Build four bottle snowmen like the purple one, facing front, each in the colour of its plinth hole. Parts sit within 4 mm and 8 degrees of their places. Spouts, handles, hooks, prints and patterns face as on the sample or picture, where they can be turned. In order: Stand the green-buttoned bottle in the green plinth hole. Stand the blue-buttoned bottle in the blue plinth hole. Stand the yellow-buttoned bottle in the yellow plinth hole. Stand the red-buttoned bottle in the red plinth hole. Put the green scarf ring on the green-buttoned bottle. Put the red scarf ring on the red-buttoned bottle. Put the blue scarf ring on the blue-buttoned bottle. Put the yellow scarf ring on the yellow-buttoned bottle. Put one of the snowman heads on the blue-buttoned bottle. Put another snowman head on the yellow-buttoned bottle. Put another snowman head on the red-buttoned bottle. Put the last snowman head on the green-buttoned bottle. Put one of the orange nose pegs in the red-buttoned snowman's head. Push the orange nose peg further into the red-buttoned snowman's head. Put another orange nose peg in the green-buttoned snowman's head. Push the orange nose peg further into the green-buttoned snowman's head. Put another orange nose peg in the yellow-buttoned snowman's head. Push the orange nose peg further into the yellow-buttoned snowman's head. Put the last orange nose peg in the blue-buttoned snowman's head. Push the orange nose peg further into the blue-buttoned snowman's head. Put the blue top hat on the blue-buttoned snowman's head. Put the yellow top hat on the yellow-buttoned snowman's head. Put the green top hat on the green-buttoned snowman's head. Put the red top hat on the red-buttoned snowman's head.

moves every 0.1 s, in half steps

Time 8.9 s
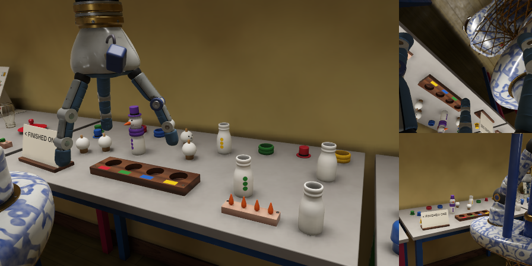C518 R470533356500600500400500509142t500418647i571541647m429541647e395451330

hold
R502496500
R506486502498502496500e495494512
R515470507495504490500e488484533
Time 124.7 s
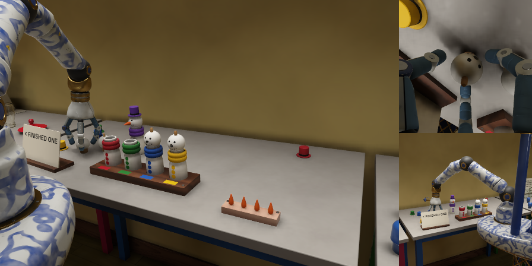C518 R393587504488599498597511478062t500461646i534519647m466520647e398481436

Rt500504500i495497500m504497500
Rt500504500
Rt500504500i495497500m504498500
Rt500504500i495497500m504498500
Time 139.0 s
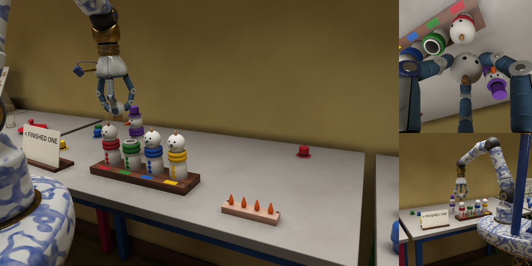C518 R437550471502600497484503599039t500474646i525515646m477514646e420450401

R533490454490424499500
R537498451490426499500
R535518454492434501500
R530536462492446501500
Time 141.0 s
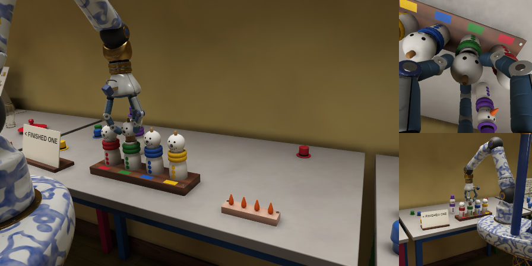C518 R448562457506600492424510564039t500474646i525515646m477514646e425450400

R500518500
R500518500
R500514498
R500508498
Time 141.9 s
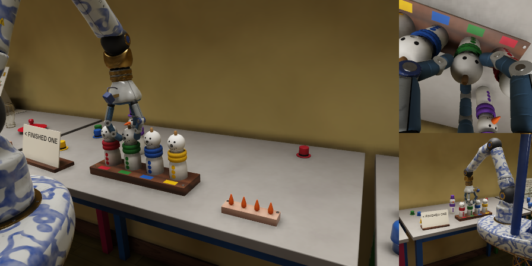C518 R448566457506599492424510564040t500473646i526515646m476514646e426451402

Rt500499500i501500500m499500500
Rt500499500i501500500m499501500
Rt500498499i501500499m499501499
R500496500t500498499i502501499m498501499
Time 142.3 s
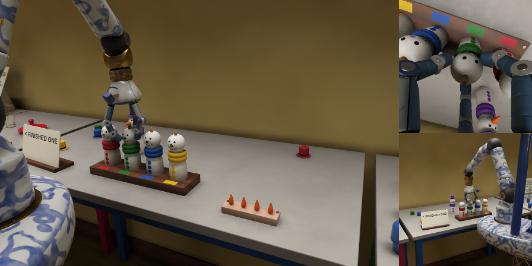C518 R448566457506599492424510564045t500471646i528516646m474515646e426451402

R502474500t500493500i506504500m494503500
R508450501500504500500t500493501i505503501
R526438502502526500500i503502501
R544440503504548498500
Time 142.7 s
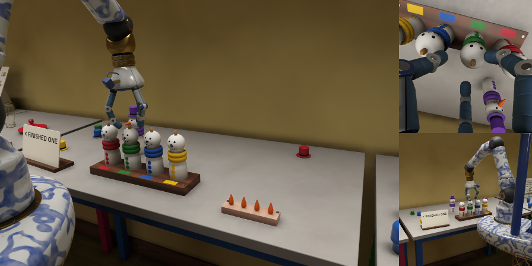C518 R452555457505600493433509573057t500464646i532519647m469518647e425449398

R552452502506564498500
R552466502508570499500
R554476502508572499500
R554482502506574500500
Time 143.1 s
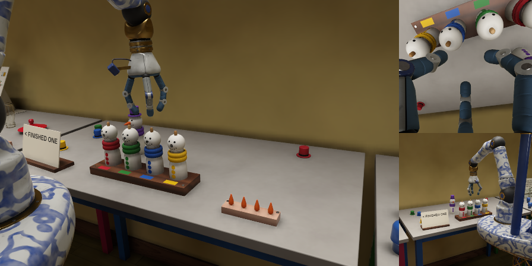C518 R464548457503600496480505598058t500464647i532519647m469518647e427449396

R554486504506574502500
R558488502506572502500
R560494502506564500500
R558500504504554500500
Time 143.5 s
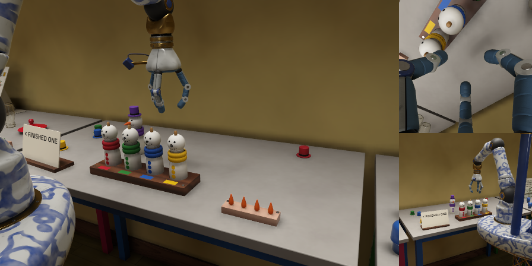C518 R477546458500600499531501595058t500464647i532519647m469518647e430451399

R546512503502534502500
R530522502502516500500
R512516501
hold
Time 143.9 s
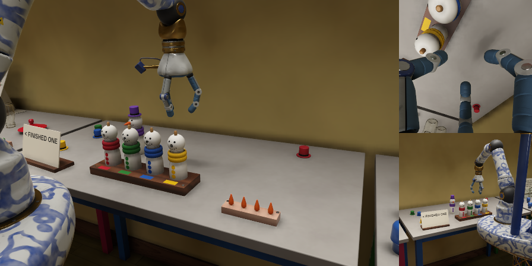C518 R482549459500600500542501591058t500464647i532519647m469518647e434454402

hold
hold
B498499500
B493495500
B486490499
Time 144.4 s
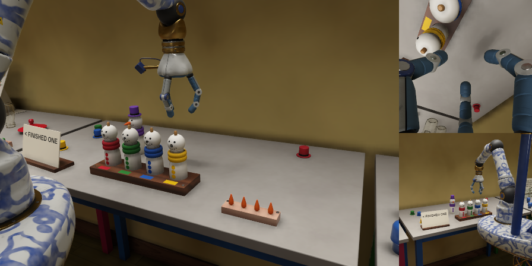C518 R483549458500600500542500591058t500464647i532519647m469518647e435454401

B478486498
B472482498
B466478498
R502500500 B462475497
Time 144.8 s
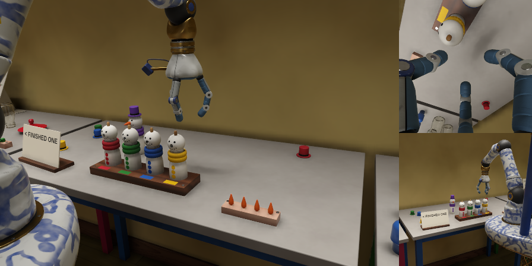C518 R490549445500600500542500591058t500464647i532519647m469518647e442454388

B459474497
B458473497
B457472497
B458473497
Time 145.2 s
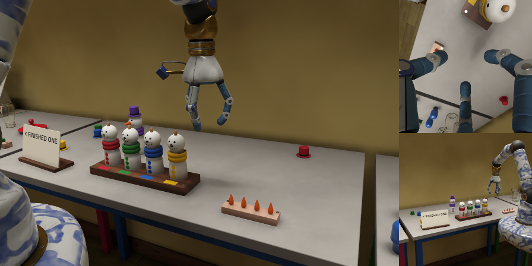C518 R502549425500600500543500590058t500464647i532519647m469518647e453454369

B461475497
B466477498
B471480498
B476485498
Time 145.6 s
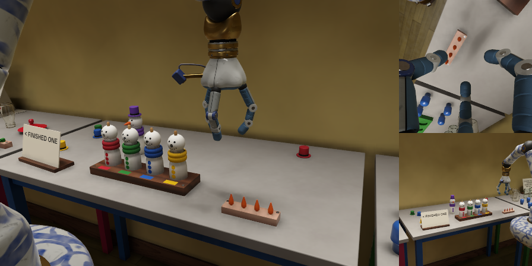C518 R512549408500600500544500590058t500464647i532519647m469518647e463454353

B483490499
B491494500
hold
hold
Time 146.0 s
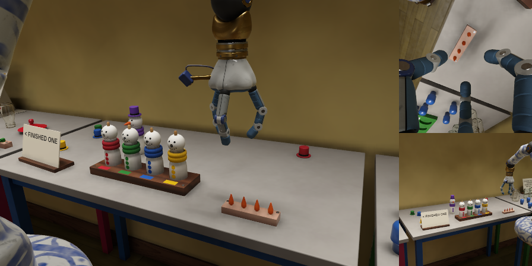C518 R515549403500600500544500590058t500464647i532519647m469518647e465454347

hold
hold
hold
hold
R496520504500498500500t500502500i498499500m502499500
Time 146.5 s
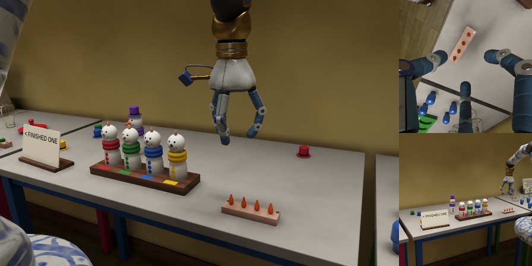C518 R515549403500600500544500590058t500464647i532519647m469518647e465454348

R494542506500496500500t500508500i493496500m507496500
R492552507500494500500t500512500i489494500m510494500
R494554506500494500500t500512500i489494500m510494500
R496556504500492500500t500502500i498498500m502499500
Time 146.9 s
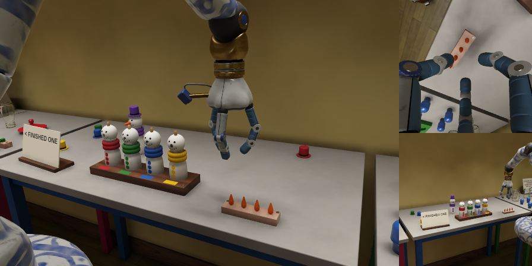C518 R514560404500600500541500591036t500475647i523514647m477513647e467457351

R498556502500492500500t500505498i493496497m507496497
R498554500502492500500t500502500i497498500m502499500
R500554500502492500500t500502499i497498499m502499499
R500556500500494500500t500505498i493496497m507496497
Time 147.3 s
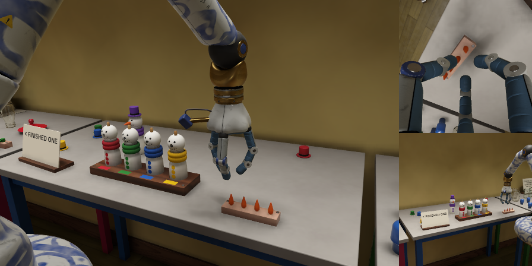C518 R513572405500600500535500594028t500478646i519511646m481511646e471461356

R500556500500494500500t500501501i499499501m500500501
R500554500t500500501i499499500m501500500
R500552500t500504499i494496498m506497498
R500544500t500501500i499500500m500500501
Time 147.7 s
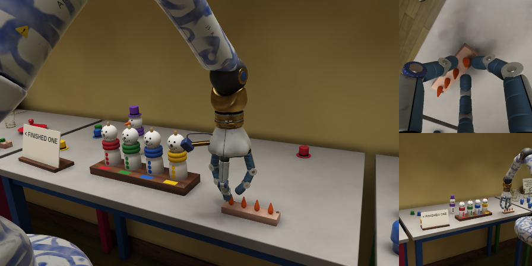C518 R513584405500600500532500595021t500481646i515508645m484509645e475466360

R500532498t500504499i495498499m504497499
R500516498t500498501i504503502m496502502
Rt500498501
hold
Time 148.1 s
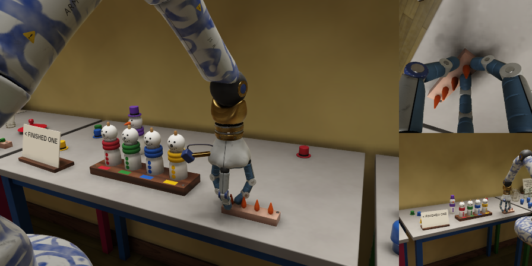C518 R513589405500600500533500595021t500481646i515509646m484509646e476468362

Ri502501501
hold
R500500500
hold
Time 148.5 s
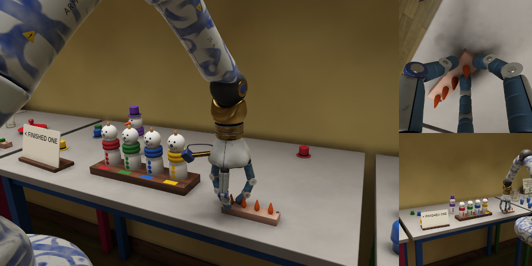C518 R513589405500600500533500595024t500480646i517510647m482510646e476468362

hold
R502500502500498498500t500501500i499499500m501500500
R504500502t500504500i496497500m504498500
hold
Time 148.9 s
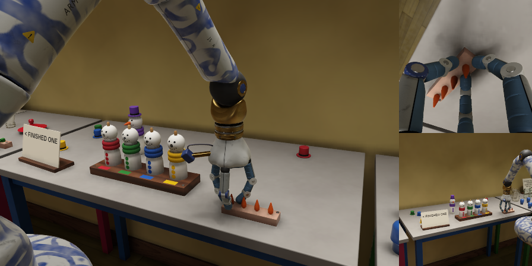C518 R514589405500600500532500595022t500482646i517509647m484510646e476468362

Rt500504500i500501500m504498500
Rt500504500m504498500
Rt500504500m504498500
R502500500t500504500m504497500
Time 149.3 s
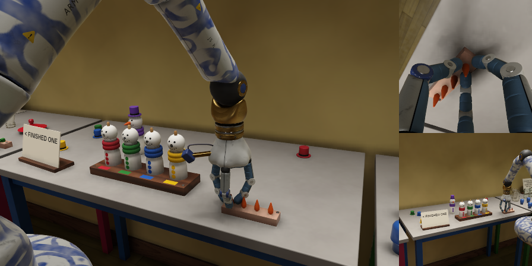C518 R514589405500600500532500595015t500487646i517509647m488507646e476468362

Rt500504500m504497500
R500490500t500504500m504497500
R500482500t500503498i493497497m505497497
R500476500t500507496i489494495m510494493
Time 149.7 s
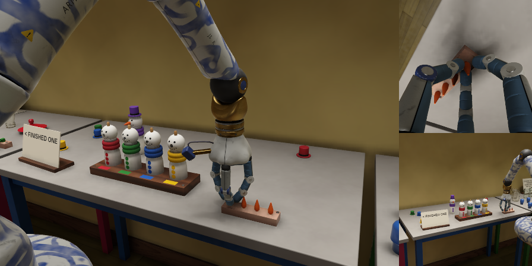C518 R514587405501600500532500595010t500490647i516509646m491506647e475467361

R500474500t500504497i493496497m506495495
R500476500t500506497i493496497m507496496
R500480500t500507497i492495497m508495496
Rt500508496i490494495m510495494
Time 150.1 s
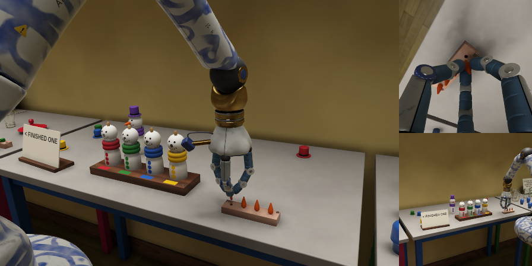C518 R514582405501600500532500595006t500491646i513508645m492505646e474465359

R500496500
Rm510495494
hold
R498496498
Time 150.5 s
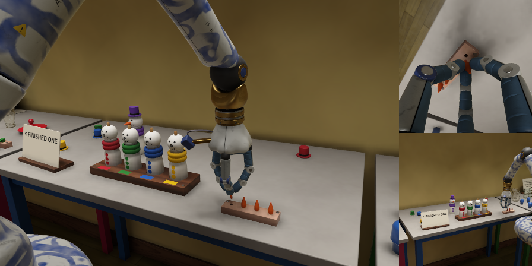C518 R514581405501600500532500595006t500491646i513508645m493505645e474465359

R491478489
R480456475502500500500
R458438467506498500500
R438430470510498499500t500508496i489493494
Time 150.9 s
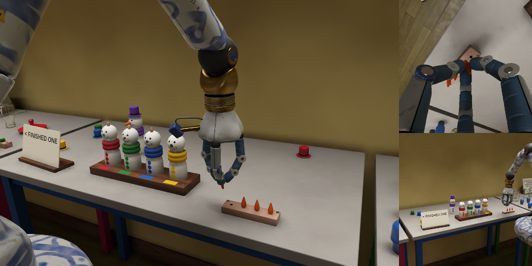C518 R507571400501600504531496595006t500491646i513508645m493505645e468457352

R417440490518498499500t500510495i488492493m512494493
R405456512524498496500t500511494i486491492m513493492
R400474537528498496500i485491491m514493491
R403488553532498496500t500510495i487492493m512493493
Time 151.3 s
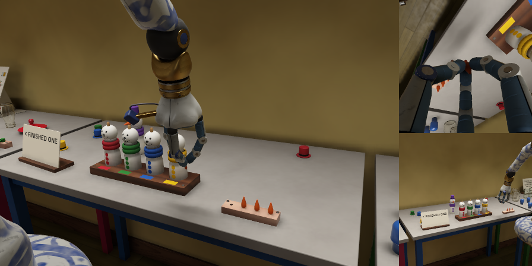C518 R487562405505597523529477593005t500492645i513507645m493505645e456447339

R408498562534500496500t500508496i489493494m511494494
R412502566534502496500t500510495i487492492m512494493
R414504568534502494500t500511494i485491491m514493491
R413506570536504494500
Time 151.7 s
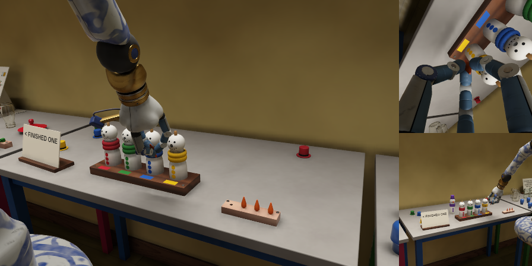C518 R468563420510588546529453584005t500492646i513507645m493505646e449446338

R412508568538508493500
R412506566540510491500
R414506560541510487500
R415504552541512485500
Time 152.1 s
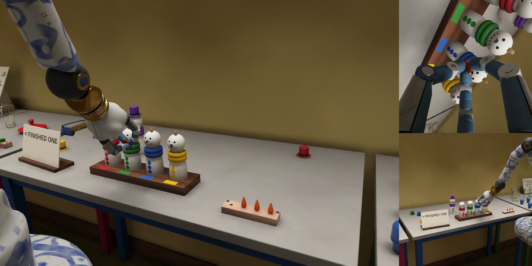C518 R449564434520571568530430564005t500492646i513507645m493505646e434450348

R418502540543514481500e415540548
R422502529547514477500e409550548
R425500517546512475500
R426500507546510473500
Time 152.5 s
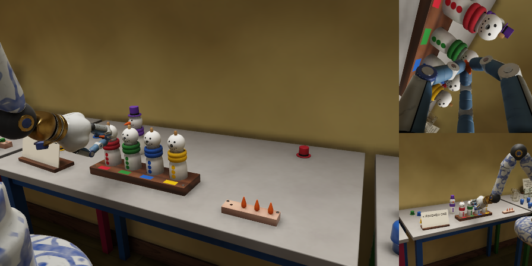C518 R433563440537541584521409535005t500492646i513507645m493505646e414460357

R430502501546508471500
R436506502544506471500
R453516521538504475500
R477528540531502480500
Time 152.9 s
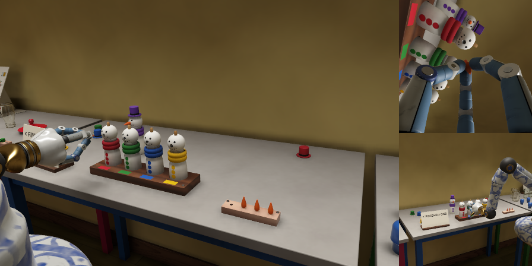C518 R422564443545507589503400506005t500492646i513507645m493505646e394479364

R497528544519500489500i485490491m514494492
R511520537508500495500
R509510521
R502504506t500509495i487492492m511495494
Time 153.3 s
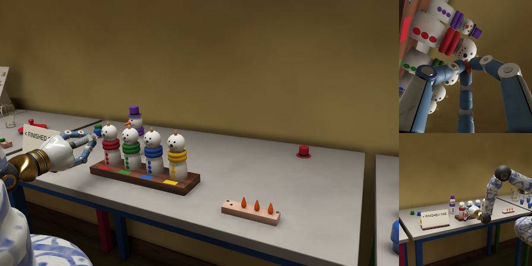C518 R423568450546500589500400500005t500492646i513507645m493505646e391490370

Rt500507496i490493494m509497495
hold
R502500500502498500500
R504502500504492498500
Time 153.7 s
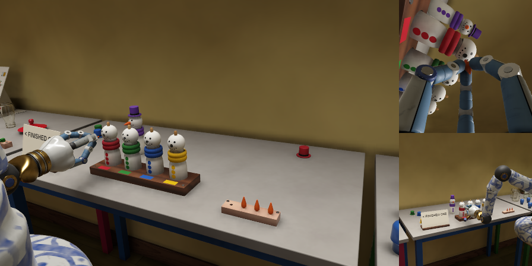C518 R423568450544499590499400499006t500491646i513507645m493505646e391490370

R506504498508484497500
R508504495508480497500
R508504495508482495500
R504502500506488498500
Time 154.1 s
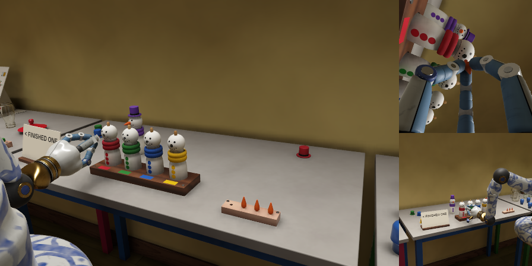C518 R424568449532493594497400494006t500491646i513507645m493505646e390494372

R502502500
hold
hold
R502498504
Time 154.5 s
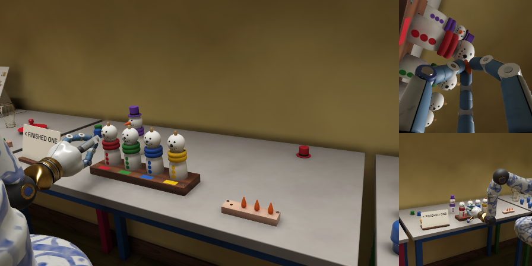C518 R424569449531493595497400493006t500491646i513507645m493505646e390495372

R505498510500502500500
R507498512
R507500510
R505498510i489493494m508496496
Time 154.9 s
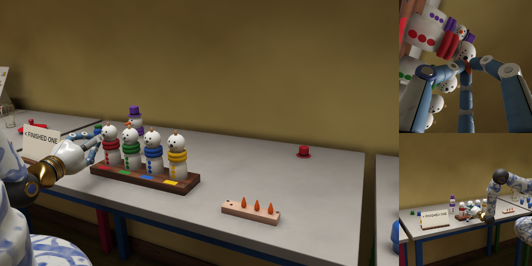C518 R425568451532493594497400493006t500491646i513507645m493505646e391495373

R505498510498500500500
R505498508496500500500
R505500508496500502500
R503500510496500502500
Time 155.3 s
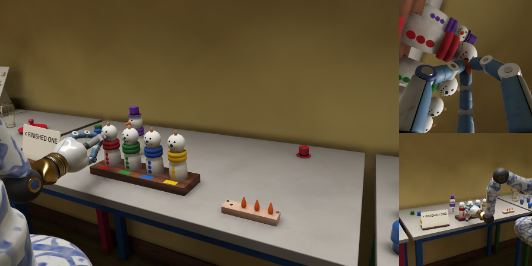C518 R426568453532495594498400495006t500491646i513507645m492505646e393494373

R503498508
R504498504498500500500
hold
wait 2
Rt500495499i504502499m496502500
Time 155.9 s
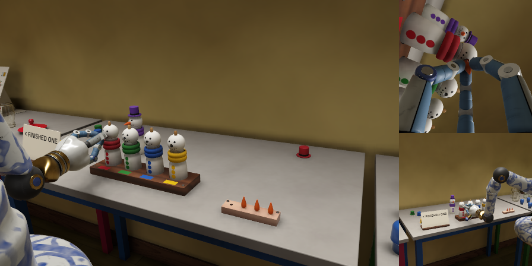C518 R427568454532496595498400497006t500491646i513507645m492505646e393493373

Rt500495500
Rt500488504
Rt500488504i504503500m497502500
R500500500t500488504i506504502m496502500
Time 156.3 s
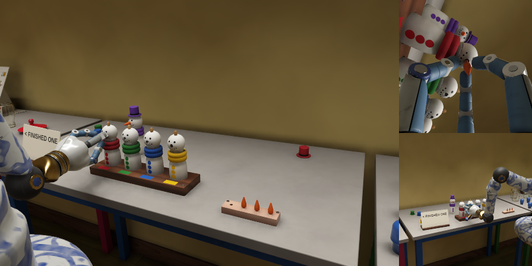C518 R427568454532496595498400497019t500480648i517509644m489507646e393493373

Rt500488503i504503502
Rt500488503m496502500
Rt500487502m496502500
Rt500487501m495503500
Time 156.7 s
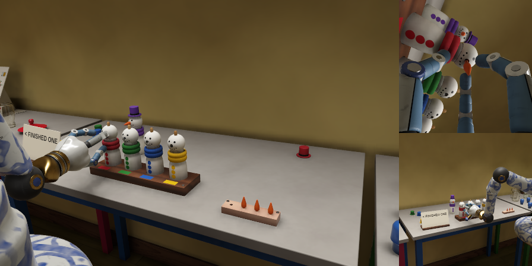C518 R427568454532496595498400497036t500465652i521512646m484509646e393493373

Rt500487501m495503501
Rt500487500m496502501
Rt500487499
R498496498t500478497
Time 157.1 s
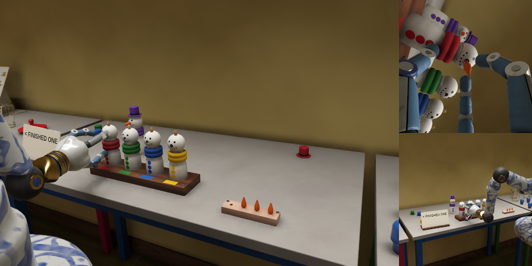C518 R427568454532496595498400497051t500448652i521512646m480512647e393493373

R491478489498500502500t500478496
R483460481494500506500t500481496
R471462488485496519500t500487497
R456476505476492532500t500491497
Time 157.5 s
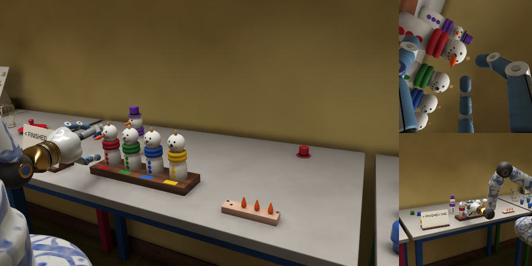C518 R423562452531504595506400502068t500423648i521512646m479512647e395482368

R447494522470490536500t500492497
R444506532466488534500t500493498
R440512536464486534500
R438510538464484532500t500495498
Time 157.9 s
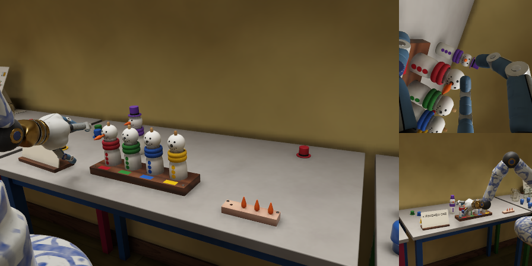C518 R410563458518533593530408527074t500414645i521512646m479512647e405470364

R438504538462482531500
R442498536460480529500t500497499
R450490531458480525500
R462482529455482519500
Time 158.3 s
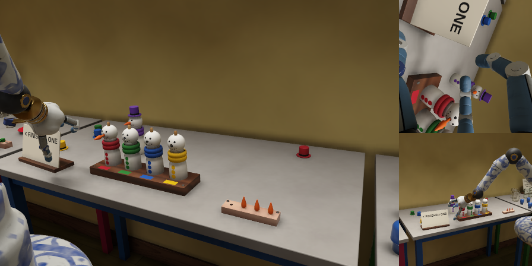C518 R396564465497560580542428555077t500409644i521512646m479512647e413465363

R484472523451484513500
R505462518448484507500e488506503
R533456510450490501500e495514514
R564458502451498493500
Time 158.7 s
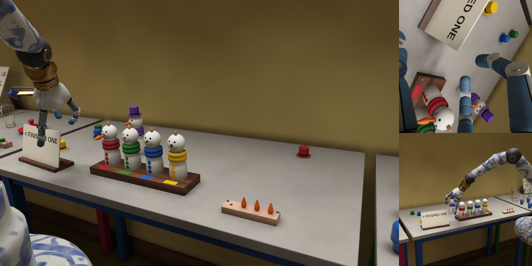C518 R397557468485584552539456581077t500410644i521512646m479512647e411466364

R582462494455504487500
R594470494461508485500
R602484493465510484500
R602498495467514484500
